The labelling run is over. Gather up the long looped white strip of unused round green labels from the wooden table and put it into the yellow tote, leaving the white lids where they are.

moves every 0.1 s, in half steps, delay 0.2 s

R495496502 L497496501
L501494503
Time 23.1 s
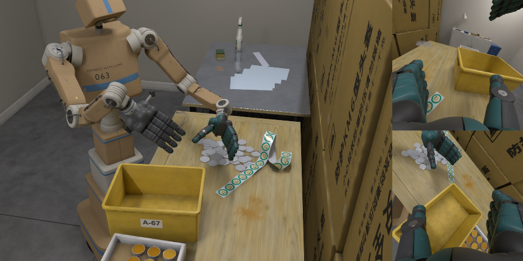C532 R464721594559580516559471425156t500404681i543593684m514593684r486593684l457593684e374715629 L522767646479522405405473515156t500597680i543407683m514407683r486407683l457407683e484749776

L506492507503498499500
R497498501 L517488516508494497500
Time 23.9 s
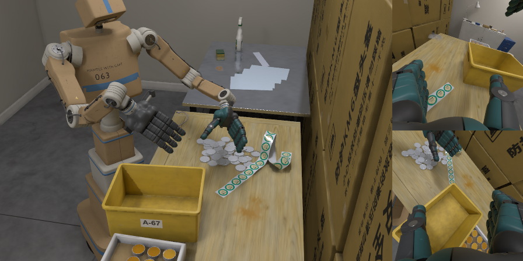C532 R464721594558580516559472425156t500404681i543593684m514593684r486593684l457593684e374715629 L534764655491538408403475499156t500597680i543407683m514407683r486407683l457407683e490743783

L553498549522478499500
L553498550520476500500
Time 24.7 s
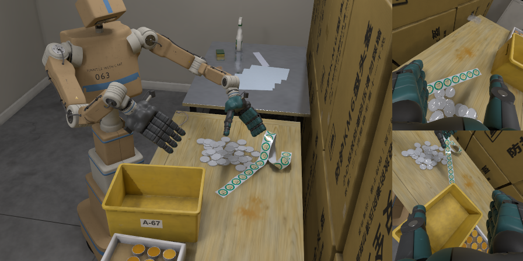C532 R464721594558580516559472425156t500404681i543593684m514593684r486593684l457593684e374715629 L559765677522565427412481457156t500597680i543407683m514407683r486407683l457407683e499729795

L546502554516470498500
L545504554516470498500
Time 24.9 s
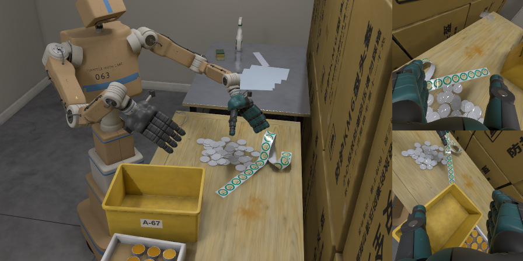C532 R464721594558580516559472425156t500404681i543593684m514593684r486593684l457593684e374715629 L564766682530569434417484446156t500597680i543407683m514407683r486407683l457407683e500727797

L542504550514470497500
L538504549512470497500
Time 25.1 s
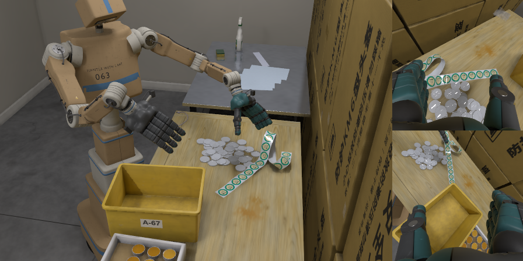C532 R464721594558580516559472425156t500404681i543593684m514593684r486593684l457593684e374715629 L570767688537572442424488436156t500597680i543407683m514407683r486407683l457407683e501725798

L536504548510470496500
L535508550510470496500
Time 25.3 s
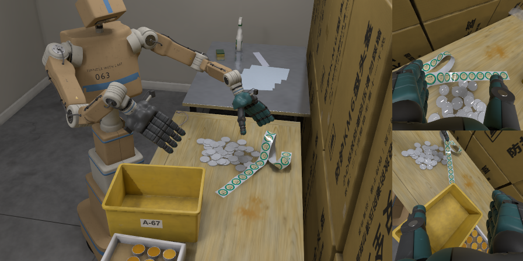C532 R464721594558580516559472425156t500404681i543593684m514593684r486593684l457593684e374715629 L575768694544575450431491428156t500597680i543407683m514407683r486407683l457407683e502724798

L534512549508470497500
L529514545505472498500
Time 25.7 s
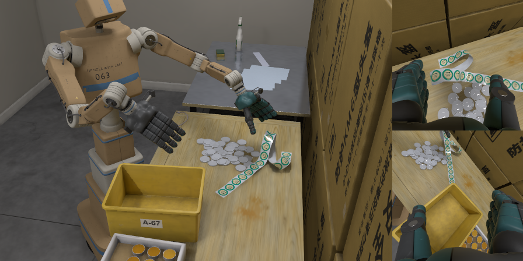C532 R464721594558580516559472425156t500404681i543593684m514593684r486593684l457593684e374715629 L584771704555576465449497414156t500597680i543407683m514407683r486407683l457407683e502725797

L508506517503488499500
L501502509
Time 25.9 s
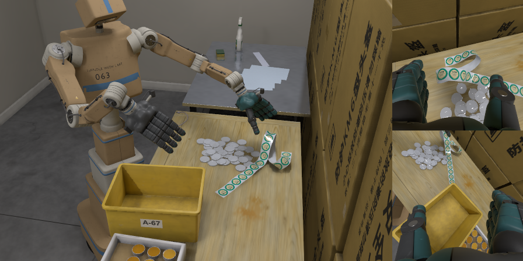C532 R464721594558580516559472425156t500404681i543593684m514593684r486593684l457593684e374715629 L587772708558577471456499410156t500597680i543407683m514407683r486407683l457407683e501726796

hold
hold
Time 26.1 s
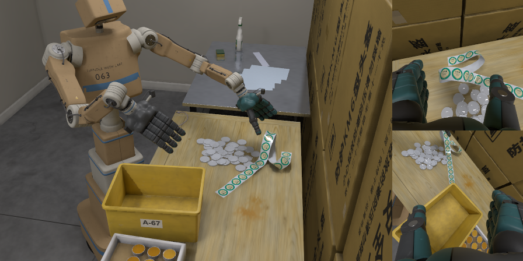C532 R464721594558580516559472425156t500404681i543593684m514593684r486593684l457593684e374715629 L587773710559577474460500408156t500597680i543407683m514407683r486407683l457407683e501727796

hold
hold
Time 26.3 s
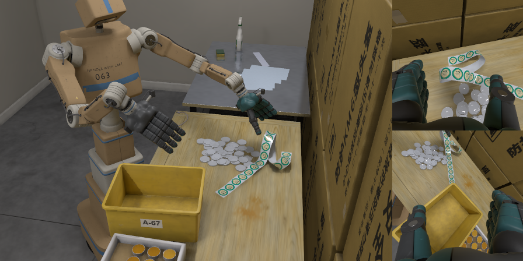C532 R464721594558580516559472425156t500404681i543593684m514593684r486593684l457593684e374715629 L587774710559577474460500409156t500597680i543407683m514407683r486407683l457407683e501727796

hold
L495492502
L495490502
hold
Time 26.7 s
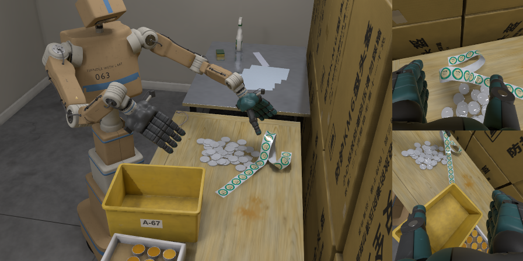C532 R464721594558580516559472425156t500404681i543593684m514593684r486593684l457593684e374715629 L587774710559577474460500409156t500597680i543407683m514407683r486407683l457407683e501727796

hold
L504506500500498500500
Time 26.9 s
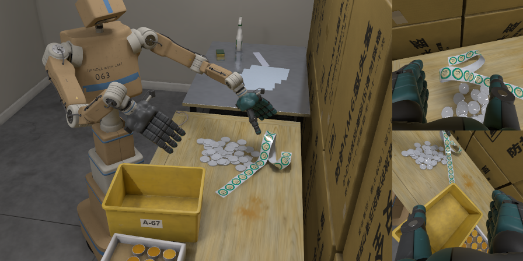C532 R464721594558580516559472425156t500404681i543593684m514593684r486593684l457593684e374715629 L587773710559577474460500409156t500597680i543407683m514407683r486407683l457407683e501727796

L512520498500496500500
L524540495500494500500
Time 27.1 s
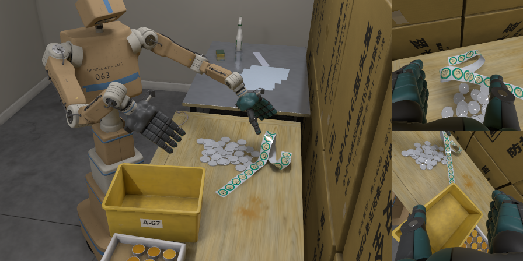C532 R464721594558580516559472425156t500404681i543593684m514593684r486593684l457593684e374715629 L587773710559577474460500408156t500597680i543407683m514407683r486407683l457407683e501726796

L535556493501494498500
L533566494501494498500
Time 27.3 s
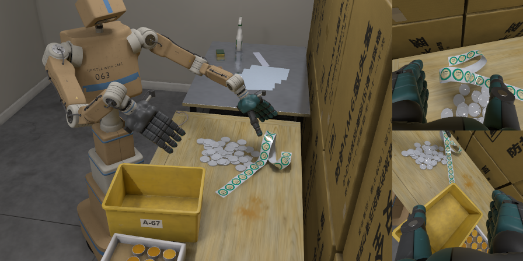C532 R464721594558580516559472425156t500404681i543593684m514593684r486593684l457593684e374715629 L589777710559577475461500408156t500597680i543407683m514407683r486407683l457407683e500728794

L523566497501494498500
L512558498
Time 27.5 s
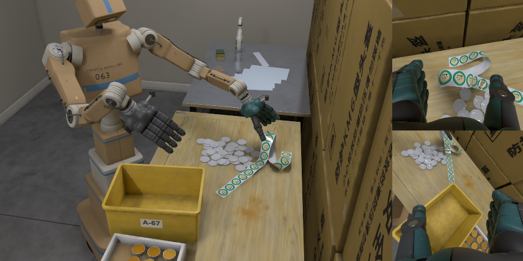C532 R464721594558580516559472425156t500404681i543593684m514593684r486593684l457593684e374715629 L594784709559577477463500407156t500597680i543407683m514407683r486407683l457407683e500732788

L502552501
L497548503
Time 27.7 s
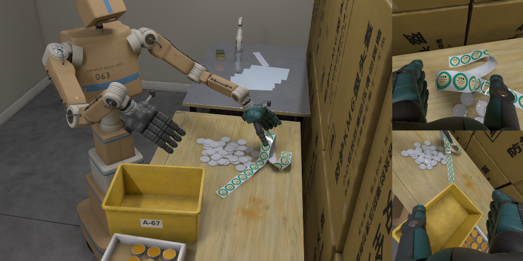C532 R464721594558580516559472425156t500404681i543593684m514593684r486593684l457593684e374715629 L597792708560577478465500406156t500597680i543407683m514407683r486407683l457407683e498735783

L495546502
R497496501 L495532502
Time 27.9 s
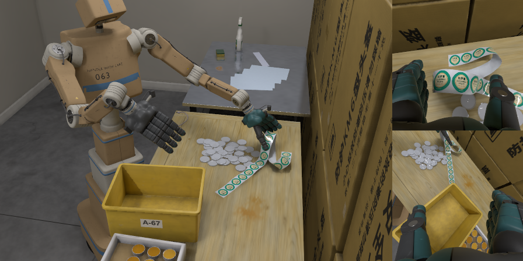C532 R464721594558580516559472425156t500404681i543593684m514593684r486593684l457593684e374715629 L597797708560577478465500406156t500597680i543407683m514407683r486407683l457407683e497737780

L496518500
hold
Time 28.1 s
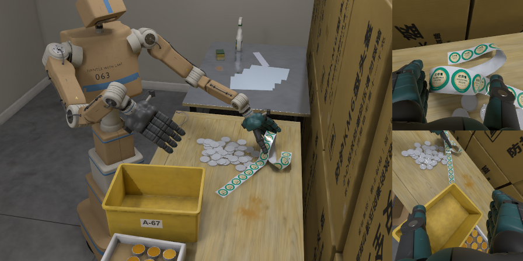C532 R464721594558580516559472425156t500404681i543593684m514593684r486593684l457593684e374715629 L597803708560577478465500406156t500597680i543407683m514407683r486407683l457407683e496739779

hold
hold
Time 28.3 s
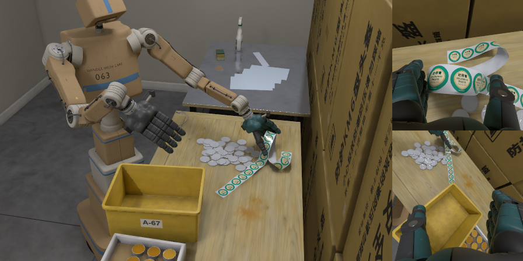C532 R464721594558580516559472425156t500404681i543593684m514593684r486593684l457593684e374715629 L597805708560577478465500406156t500597680i543407683m514407683r486407683l457407683e495740778

L497496503
hold
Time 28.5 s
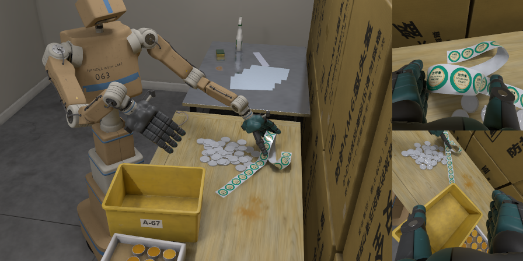C532 R464721594558580516559472425156t500404681i543593684m514593684r486593684l457593684e374715629 L597804708560577478465500406156t500597680i543407683m514407683r486407683l457407683e495740777

hold
Lt500507495i500498498m500498498r500498498l500498498
Lt500494502i500512504m500512504r500512504l500512504
Lt500476509i500514505m500514505r500514505l500514505
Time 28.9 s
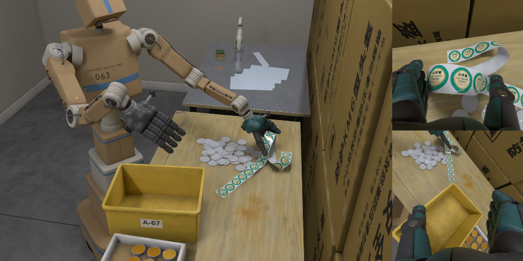C532 R464721594558580516559472425156t500404681i543593684m514593684r486593684l457593684e374715629 L597805708560577478465500406156t500597680i543407683m514407683r486407683l457407683e495740777

Lt500476509i500514505m500514505r500514505l500514505
Lt500475508i500515504m500515504r500515504l500515504
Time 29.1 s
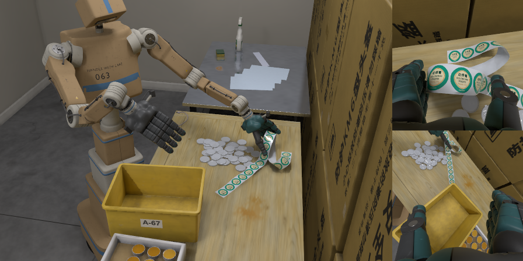C532 R464721594558580516559472425156t500404681i543593684m514593684r486593684l457593684e374715629 L597805708560577478466500406156t500597680i543411685m514411685r486411685l457411685e495740777

Lt500475505i500515503m500515503r500515503l500515503
Lt500475504i500515503m500515503r500515503l500515503
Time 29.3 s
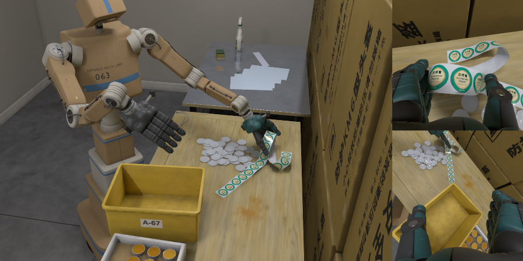C532 R464721594558580516559472425156t500404681i543593684m514593684r486593684l457593684e374715629 L597805708560577478465500406136t500581686i543420688m514420688r486420688l457420688e495740777

Lt500475503i500515502m500515502r500515502l500515502
Lt500475502i500515502m500515502r500515502l500515502
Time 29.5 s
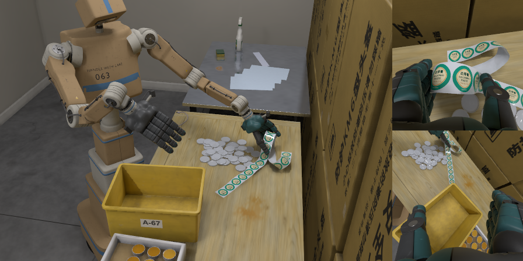C532 R464721594558580516559472425156t500404681i543593684m514593684r486593684l457593684e374715629 L597805708560577478466500406114t500569689i543429690m514429690r486429690l457429690e495740777

Lt500475500i500515501m500515501r500515501l500515501
Lt500477499i500515501m500515501r500515501l500515501
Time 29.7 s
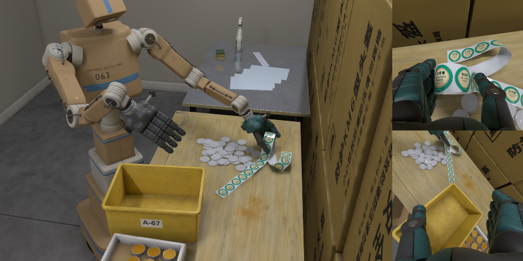C532 R464721594558580516559472425156t500404681i543593684m514593684r486593684l457593684e374715629 L597805708560577478466500406093t500556691i543438691m514438691r486438691l457438691e495740777

Lt500482498i500515500m500515500r500515500l500515500
Lt500486497i500515499m500515499r500515499l500515499
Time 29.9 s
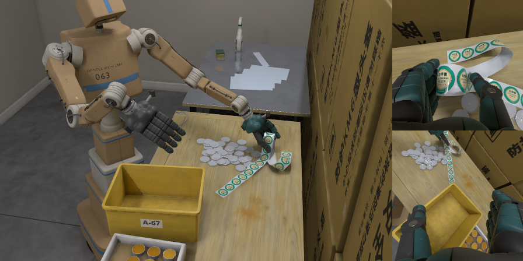C532 R464721594558580516559472425156t500404681i543593684m514593684r486593684l457593684e374715629 L597805708560577478465500406071t500543691i543447692m514447692r486447692l457447692e495740777

Lt500489497i500515499m500515499r500515499l500515499
Lt500491496i500515498m500515498r500515498l500515498
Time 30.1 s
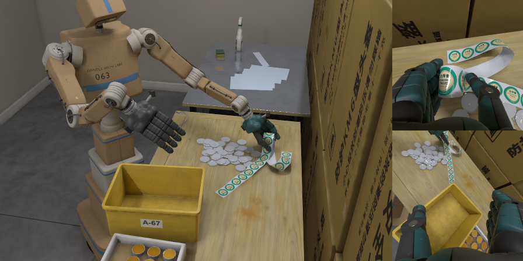C532 R464721594558580516559472425156t500404681i543593684m514593684r486593684l457593684e374715629 L597805708560577478465500406052t500534690i543455692m514455692r486455692l457455692e495740777

Lt500491496i500515498m500515498r500515498l500515498
Lt500491496i500514497m500514497r500514497l500514497
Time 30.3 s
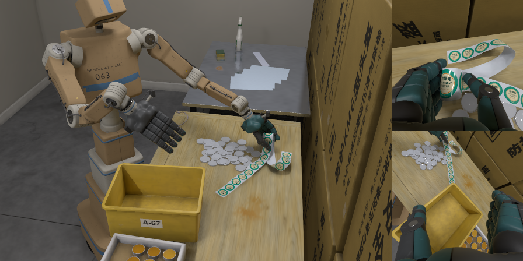C532 R464721594558580516559472425156t500404681i543593684m514593684r486593684l457593684e374715629 L597805708560577478465500406038t500528689i543464691m514464691r486464691l457464691e495740777

Lt500491496i500514497m500514497r500514497l500514497
Lt500492495i500512496m500512496r500512496l500512496
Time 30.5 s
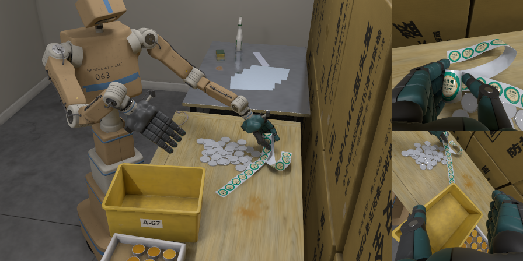C532 R464721594558580516559472425156t500404681i543593684m514593684r486593684l457593684e374715629 L597805708560577478465500406024t500523686i543473690m514473690r486473690l457473690e495740777

Lt500492495i500510497m500510497r500510497l500510497
Lt500493495i500507497m500507497r500507497l500507497
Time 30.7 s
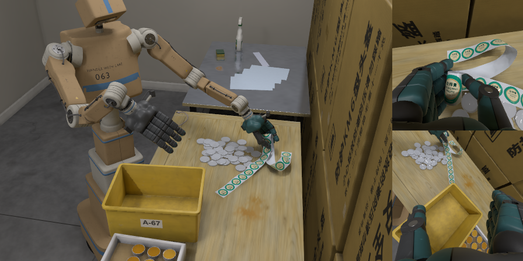C532 R464721594558580516559472425156t500404681i543593684m514593684r486593684l457593684e374715629 L597805708560577478465500406012t500519684i543481688m514481688r486481688l457481688e495740777

Li500506497m500506497r500506497l500506497
hold
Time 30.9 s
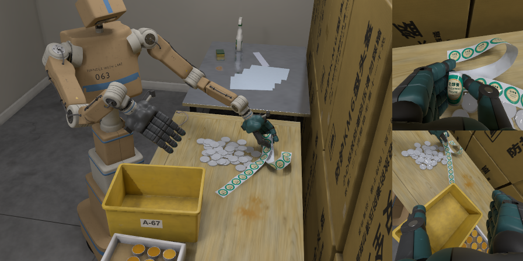C532 R464721594558580516559472425156t500404681i543593684m514593684r486593684l457593684e374715629 L597805708560577478465500406002t500515682i543487686m514487686r486487686l457487686e495740777

Li500504497m500504497r500504497l500504497
Li500504497m500504497r500504497l500504497
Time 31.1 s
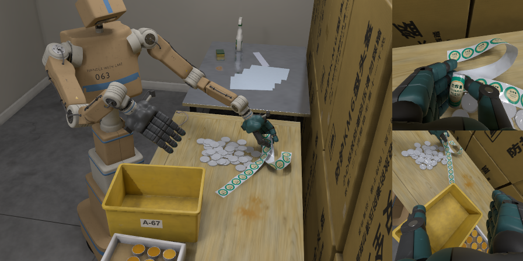C532 R464721594558580516559472425156t500404681i543593684m514593684r486593684l457593684e374715629 L597805708560577478465500406000t500513680i543489685m514489685r486489685l457489685e495740777

Li500504497m500504497r500504497l500504497
Li500505497m500505497r500505497l500505497
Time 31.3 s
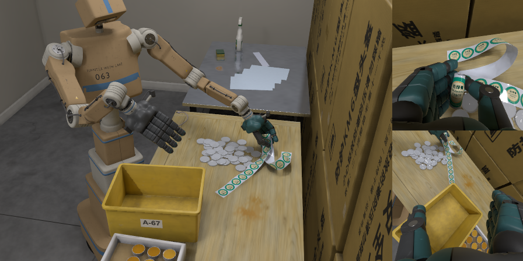C532 R464721594558580516559472425156t500404681i543593684m514593684r486593684l457593684e374715629 L597805708560577478465500406000t500514680i543491684m514490684r486490684l457491684e495740777

Li500505497m500505497r500505497l500505497
Li500505497m500505497r500505497l500505497
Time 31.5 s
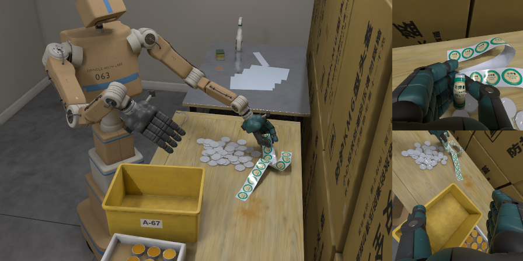C532 R464721594558580516559472425156t500404681i543593684m514593684r486593684l457593684e374715629 L597805708560577478465500406000t500514680i543492683m514492683r486492683l457492683e495740777

Li500505497m500505497r500505497l500505497
Li500505496m500505496r500505496l500505496
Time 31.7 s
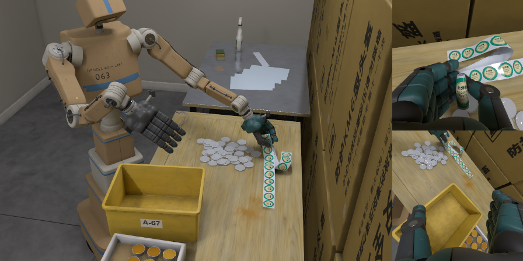C532 R464721594558580516559472425156t500404681i543593684m514593684r486593684l457593684e374715629 L597805708560577478466500406000t500515680i543493682m514493682r486493682l457493682e495740778

Li500505496m500505496r500505496
Li500505496m500505496r500505496l500505496
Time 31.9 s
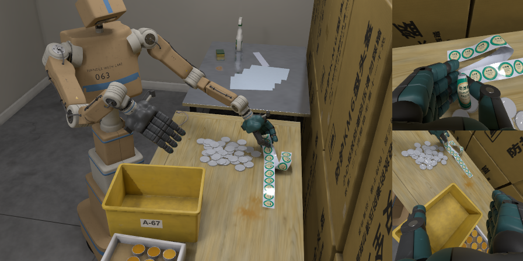C532 R464721594558580516559472425156t500404681i543593684m514593684r486593684l457593684e374715629 L597805708560577478466500406000t500515680i543494681m514494681r486494681l457494681e495740778

Li500506496m500506496r500506496l500506496
hold
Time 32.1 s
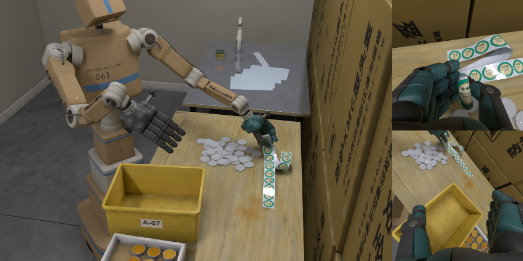C532 R464721594558580516559472425156t500404681i543593684m514593684r486593684l457593684e374715629 L597805708560577478466500406000t500516680i543495679m514495679r486495679l457495679e495740777

hold
hold
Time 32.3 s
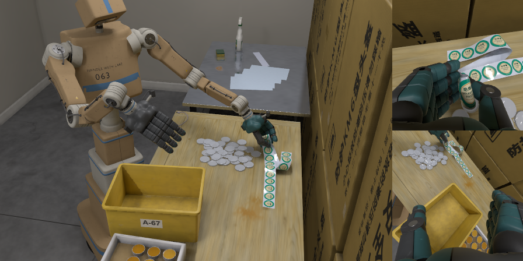C532 R464721594558580516559472425156t500404681i543593684m514593684r486593684l457593684e374715629 L597805708560577478465500406000t500517681i543495678m514495678r486495678l457496678e495740777

hold
hold
